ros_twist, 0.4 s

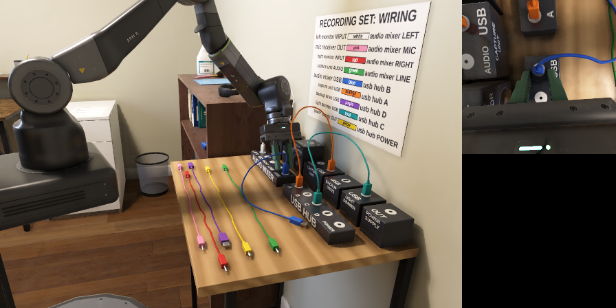R 622 -197 810, -14 -40 -91, -95 32 1, 27. Base. Camera 19 -835 1153, 52 79 -34, 84 -55 0

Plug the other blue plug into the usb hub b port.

twist: {linear: {x: -0.004, y: 0.051, z: 0.107}, angular: {x: 0.00, y: 0.02, z: 0.06}}
gripper: {position: 0.022}
cmd_vel: {linear: {x: 0.000, y: 0.000}, angular: {z: 0.000}}
